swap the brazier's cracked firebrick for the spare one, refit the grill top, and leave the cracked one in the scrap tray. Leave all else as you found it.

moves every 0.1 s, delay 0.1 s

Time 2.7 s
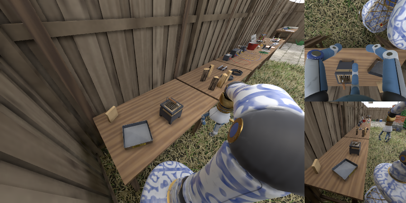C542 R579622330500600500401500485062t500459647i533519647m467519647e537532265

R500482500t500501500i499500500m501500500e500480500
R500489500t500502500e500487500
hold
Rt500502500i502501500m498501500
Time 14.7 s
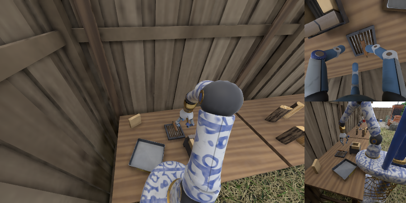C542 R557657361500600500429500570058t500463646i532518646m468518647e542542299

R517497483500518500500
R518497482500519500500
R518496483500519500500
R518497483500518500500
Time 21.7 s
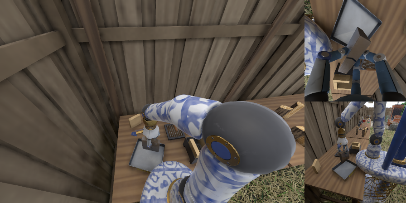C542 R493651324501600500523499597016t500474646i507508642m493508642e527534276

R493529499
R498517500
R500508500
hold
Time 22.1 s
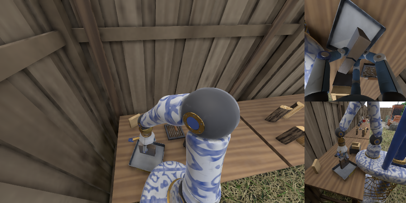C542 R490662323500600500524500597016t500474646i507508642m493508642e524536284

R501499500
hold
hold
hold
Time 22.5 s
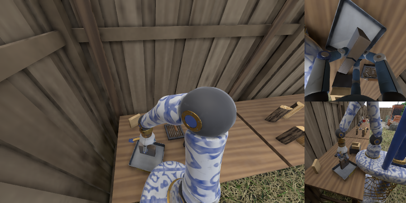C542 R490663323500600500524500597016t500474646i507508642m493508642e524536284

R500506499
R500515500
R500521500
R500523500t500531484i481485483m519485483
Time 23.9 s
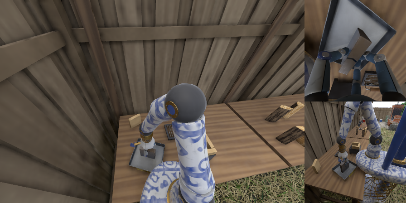C542 R490677323500600500524500597017t500474646i506511641m494511641e517542296

Rt500498500i501500500m499500500
Rt500498500i502500500m498500500
Rt500498500i502501500m498501500
Rt500492500i515505503m484506503
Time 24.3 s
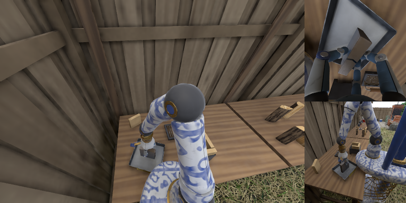C542 R490677323500600500524500597022t500471647i508512642m492512642e517542297

Rt500489500i524509504m475510504
Rt500492500i521507504m479506504
Rt500498500i512503502
hold
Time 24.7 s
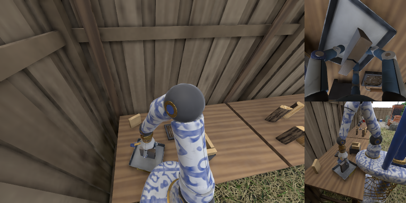C542 R490677323500600500524500597057t500462647i530519646m470519646e517542297

R500495499
R500484499
R500471500500498500500
R500458501500493500500
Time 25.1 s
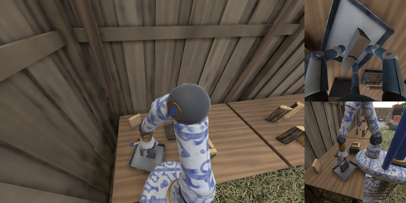C542 R490669323500600500522500598057t500463647i531518646m469519646e520539291

R496457509499489500500
R488471526499485500500
R481488542499483499500
R477498550500483499500
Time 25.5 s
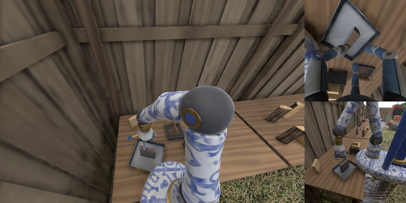C542 R485658336500600499500501600057t500463647i531518646m469519646e523538289

R476502551500484500500
R476503551500484500500
R476504552501484500500
R476504552501484500500
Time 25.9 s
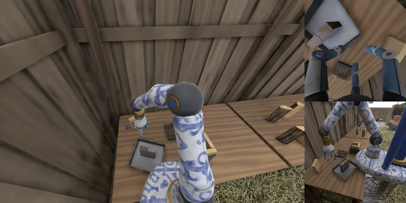C542 R476659355501600499480501598057t500463647i531518646m469519646e518548307

R476503551501484500500
R476503551501484501500
R476504551501484501500
R476504550501484500500
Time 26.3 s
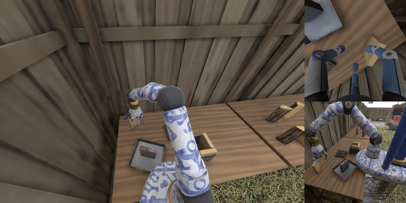C542 R465661377500600498457501590057t500463647i531518646m469519646e512562322

R479504544501486500500
R484503532502490500500
R490501520502493501500
R494500510
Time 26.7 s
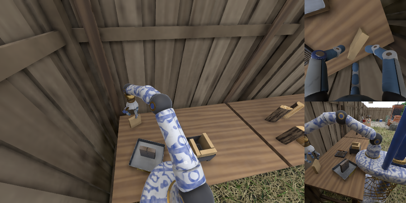C542 R458662392500600499443501582057t500463647i531518646m469519646e506577330

R497500505
hold
R500500500500500500500
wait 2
R500509500t500502500i499499500m501499500
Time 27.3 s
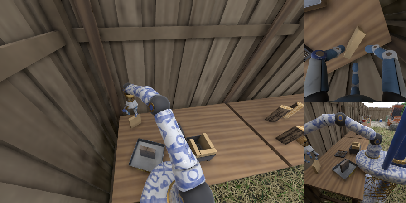C542 R458662392500600500443500582057t500463647i531518646m469519646e506578330

R500518500t500506499i494496499m507496499
R499527500t500502500i499499500m501499500
R499530500501499500500t500509497i490494497m510494497
R500525500t500502501i500500501m501499501
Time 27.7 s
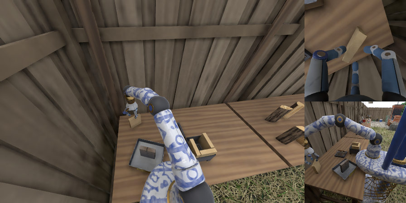C542 R458671392500600499443500582050t500467646i528516646m472517646e505582332

R501517500500500500500t500503499i496498499m504497499
R501510500t500511497i487493495m513492495
R500505500t500503501i498499501m502498501
R500502500t500503502i496498502m504498502
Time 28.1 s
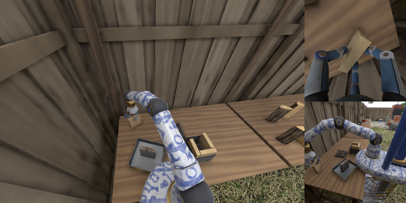C542 R458677392500600500442500582031t500474645i519512643m481512644e504585333

Rt500498501i497497503m496501502
Rt500510496i488492495m512492494
Rt500521490i478486485m524486485
Rt500527486i473483478m529483479
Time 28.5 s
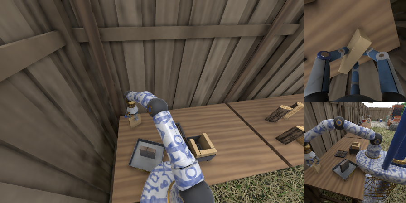C542 R458678392500600500442500582026t500474646i515511645m484511644e504585333

Rt500527486i480484484m520484485
Rt500530485i483484487m516483487
Ri484483487
R500497500
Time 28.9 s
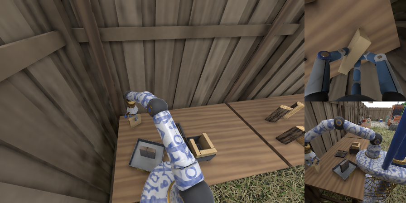C542 R458678392500600500442500582016t500475646i506510641m494510640e504585333

R500488499
R501476499i484482485m515481485
R507463497500501500500
R516456494500502500500
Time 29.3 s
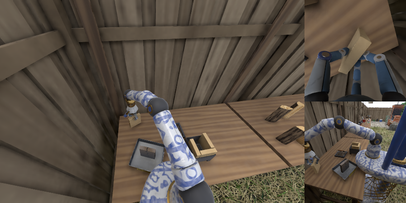C542 R458672392500600500442500582016t500475646i506510641m494510641e506580331

R530464488500503500500t500529484i485481485
R542476482500505500500t500529485i483483484m518483484
R548483480500505500500
R549483480499505500500
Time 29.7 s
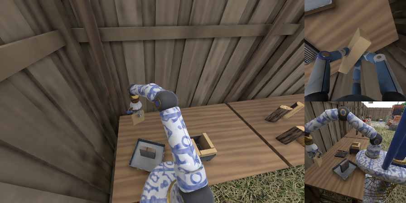C542 R472660386500600501447499585016t500475646i506510641m495510641e517563323

R549484480499506499500
R549484480499506499500
R548484480499505500500
R548484480499505500500
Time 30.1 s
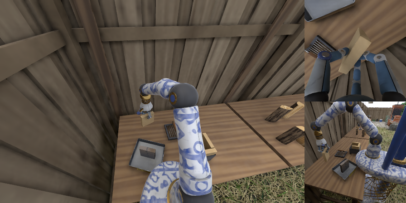C542 R492654378500600501454499589016t500475646i506510641m495510641e528551313

R548484480499506499500
R548484480499506499500
R549484480499505500500
R549484480499505500500
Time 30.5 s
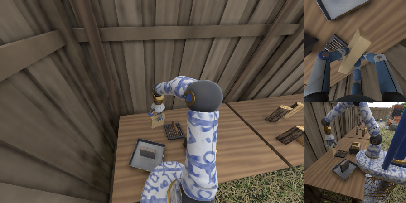C542 R513648369500600500461500592016t500475646i506510641m495510641e536543301

R548484480499505500500
R547484480499505499500
R548484480500505499500
R548484479500506500500
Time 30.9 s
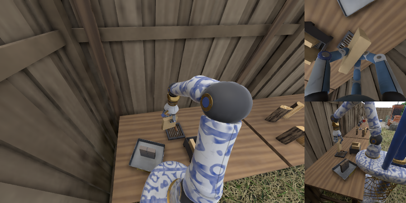C542 R533642361500600500468500595016t500475646i506510641m495510641e540537289

R548484479499506500500
R548484480499505499500
R548484481499505499500
R548485480499505500500
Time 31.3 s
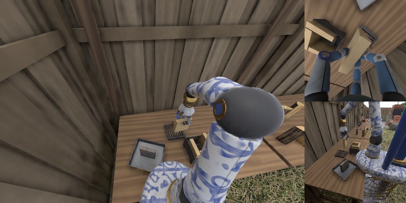C542 R554636352500600500476500597016t500475646i506510641m495510641e542535280

R547488481500505500500
R542492482500505499500
R528501488
R513508495499502499500
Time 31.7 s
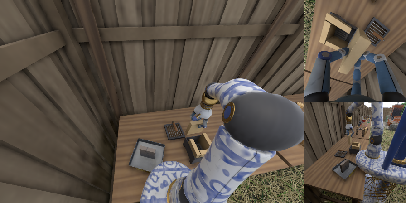C542 R573633344500600501483499599016t500475646i506510641m495510641e543534277

R504509499
R501504499
R501500499
hold
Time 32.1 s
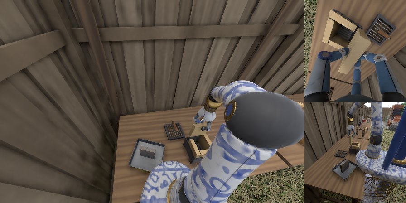C542 R574636344500600500484500599016t500475646i506510641m495510641e544535278

hold
hold
hold
R498504501499501499500
R497510503498501498500
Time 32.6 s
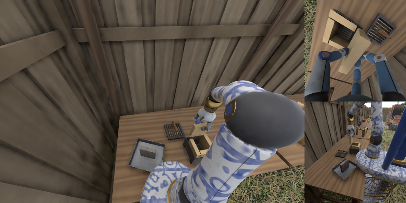C542 R574637344501600499485501599016t500475646i506510641m495510641e544535279

R498514502
R500516501499500499500
R501519498
R502520498
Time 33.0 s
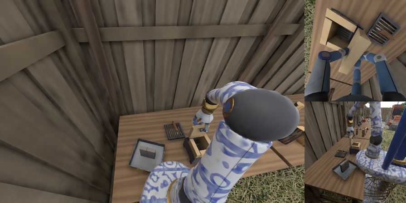C542 R574644345502600498485503599016t500475646i506510641m495510641e547536284

R502518499e510504508
R501516499
R500519500
R500524500
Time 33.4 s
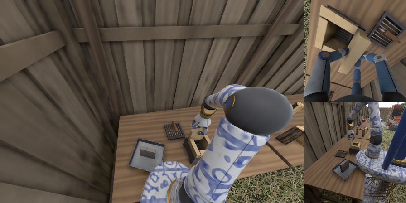C542 R574654344502600498485503599016t500475646i506510641m495510641e550538288

R500528500
R500528500
R499523500
R499516500
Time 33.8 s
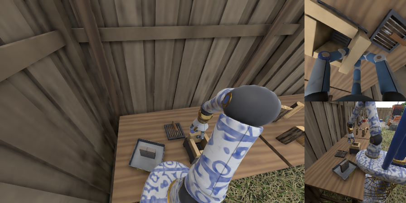C542 R574666344502600498485503599016t500475646i506510641m495510641e555542295

R500511500i482483484m516482484
R500508500
R500503500
hold
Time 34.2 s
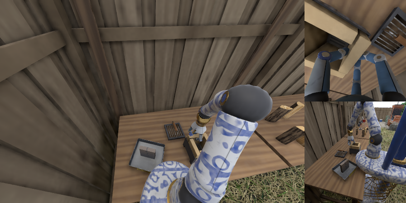C542 R574670344502600498485502599016t500475646i506510641m495510641e556544298

hold
R500502499t500522490i486488489m514488489
Rt500508497i495495497m505495497
Rt500499500i501500500m499500500
Ri501500500m499500500
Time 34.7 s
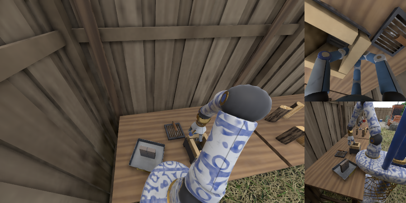C542 R574670344502600498485502599017t500475646i506510641m494511641e556544298

Rt500498500i501501500m499501500
Rt500498500i502501500m498501500
Rt500495500i508503502m492503502
R500500500t500489500i521508504m479508504
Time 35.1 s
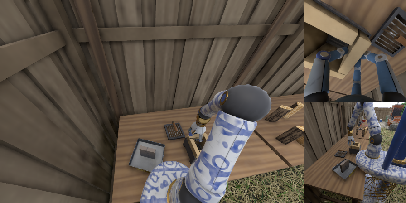C542 R574671344502600498485503599022t500471646i508512642m492512641e556544298

Rt500491500i523509504m474510504
Rt500496500i517505503m482505503
Ri508501501m492501501
R500493500
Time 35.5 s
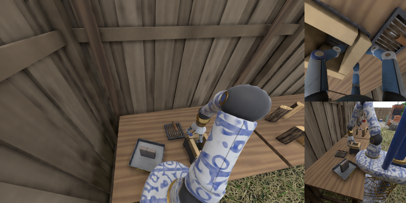C542 R574671344502600498485503599058t500463647i531519646m468520646e556544298

R500482500
R500473500500497500500
R500469500500492501500
R499470500501487502500
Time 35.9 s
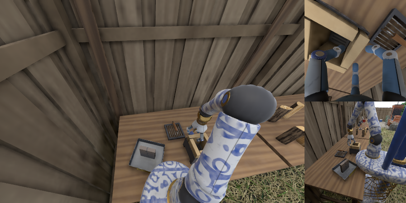C542 R574663344502600498482502598058t500463647i532519646m468519646e553540292

R498474501501484502500
R495480504501482501500
R492487508500481501500
R487495512500480501500
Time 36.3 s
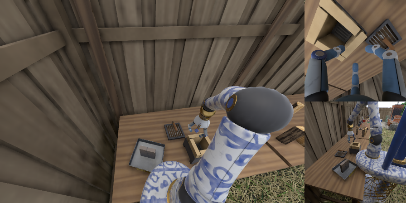C542 R573653346501600500459500591058t500463647i532519646m468519646e551538286

R484501516500481500500
R482505518500481500500
R481506518500481500500
R481506518500481500500
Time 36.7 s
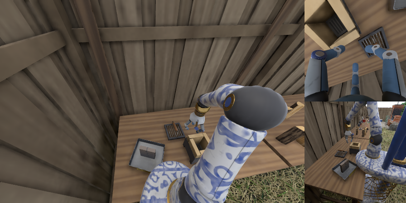C542 R565654353500600500432500573058t500463647i532519646m468519646e552540291

R481506518500481500500
R481506519500481500500
R481506519500481500500
R481506518501480500500
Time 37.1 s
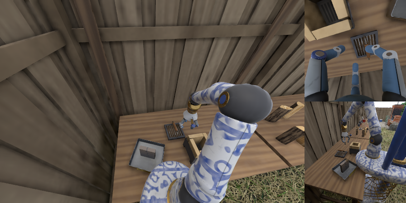C542 R558656360500600499416501554058t500463647i532519646m468519646e552543298

R482507517501480500500
R483508516500481500500
R484509516500481500500
R487512513500481500500
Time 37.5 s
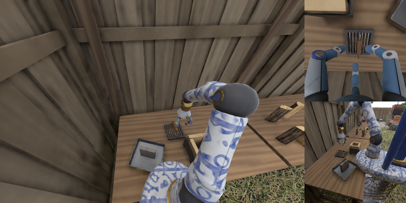C542 R550659367500600500404500527058t500463647i532519646m468519646e553547304

R489515510500481500500
R492517508500481500500
R494519506500482500500
R497518504500485500500
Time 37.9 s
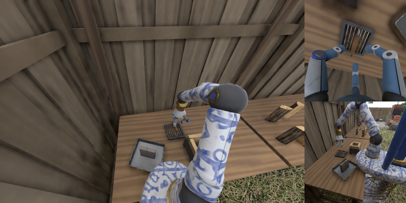C542 R545667372500600499400500496058t500463647i532519646m468519646e555552311

R499514502501489500500
R500508500501493500500
R500504499
R500502500500499500500
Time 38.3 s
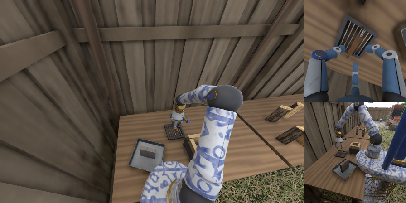C542 R545671372500600500401500484058t500463647i532519646m468519646e556554313

R500500500
hold
hold
hold
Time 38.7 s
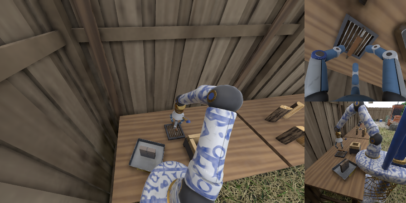C542 R545671372500600500401500484058t500463647i532519646m468519646e556554313

R499507501t500505500i497498500m503498500
R498514501
R497521501t500505500i497498500
R498524500t500505500i497498500m503498500
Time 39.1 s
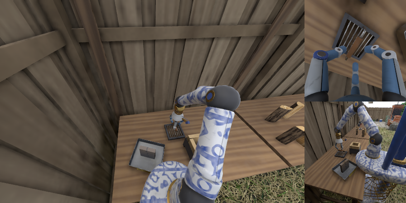C542 R544676373500600500401500484051t500468647i529517646m471517646e556556316

R499520500t500505500i497498500
R500513500t500507500i495497500m505497500
R500507500t500510500i491494500m509494500
R500504500t500512500i491494500m509494500
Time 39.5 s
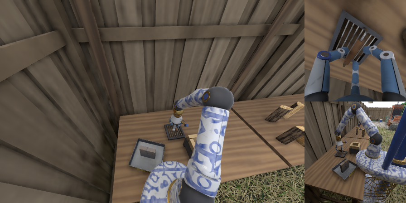C542 R544683373500600500401500484037t500476647i524514646m476514646e556560319

R500502500t500510500i490494500m509494500
R499501500t500498499i491495500m509495500
Rt500508496i492495496m507496496
Rt500519490i481488487m519489488
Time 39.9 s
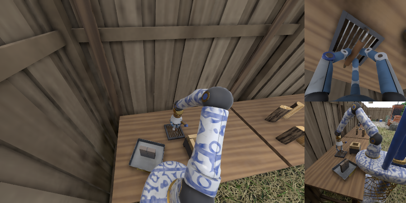C542 R544683373500600500401500484019t500480647i513509646m486509645e556560320

Rt500529484i473483477m527484478
Rt500528483i476483479
Rt500529483i480483482m519483483
hold
R500498500
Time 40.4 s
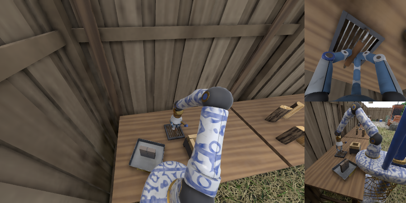C542 R544684373500600500401500484011t500483646i505510641m494510641e556560320

R500489500
R500477500
R500463499
R500452499
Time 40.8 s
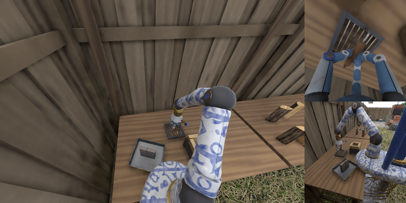C542 R544673372500600500401500484011t500484645i505511642m494511642e556556315

R500446499
R501446497
R506449492
R512452485499500501500
